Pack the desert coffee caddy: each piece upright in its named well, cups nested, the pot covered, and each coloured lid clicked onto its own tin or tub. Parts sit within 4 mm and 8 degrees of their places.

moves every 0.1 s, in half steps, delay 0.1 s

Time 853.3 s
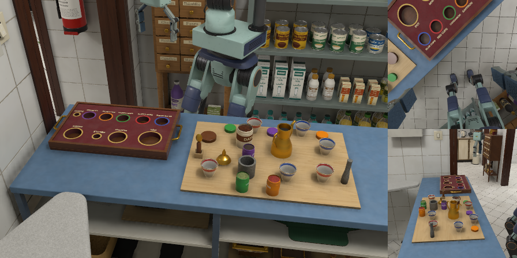C535 R467648607500600500420500559138e519555674

hold
B502501504
B506504515
B512508530
B519512545
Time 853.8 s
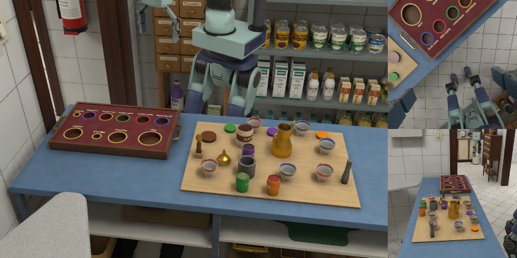C535 R470648603500600500418500557138e519555673

B524515556
B526518564
B528520570
B529520572
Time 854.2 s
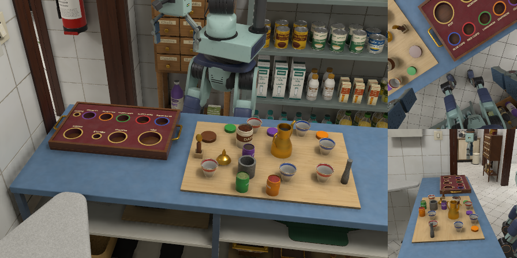C535 R488648581500600500409500542138e524555660

B529520572
B527518565
B524516559
B520513549
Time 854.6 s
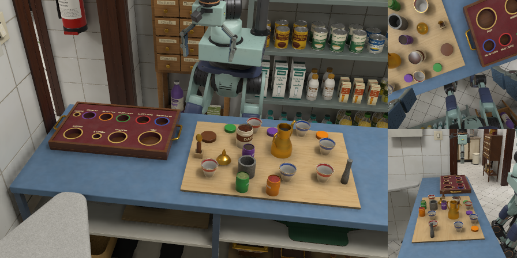C535 R515648559499600500403499522138e534555644

B514509535
B508505520
hold
hold
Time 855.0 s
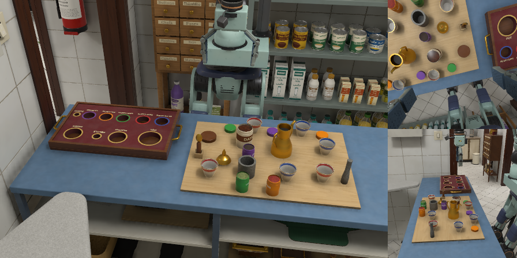C535 R528648551499600500401499513138e541555636

hold
hold
hold
R491510490500506500460
